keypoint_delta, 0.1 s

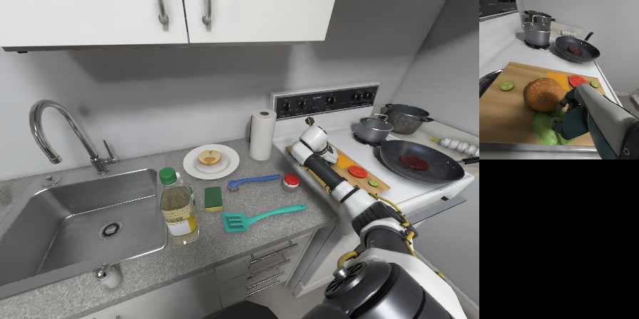R 363 489 608, -1 93 37, 100 0 4, 5, tips 16 34 122, 16 65 124, 7 44 71, -10 40 63, -21 39 57. Base. Head -33 37. Camera 552, 1 63 78, 100 -1 0

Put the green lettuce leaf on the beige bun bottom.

R502487502481501500520501501t499485502i499509502m499500503r500500502l500500503
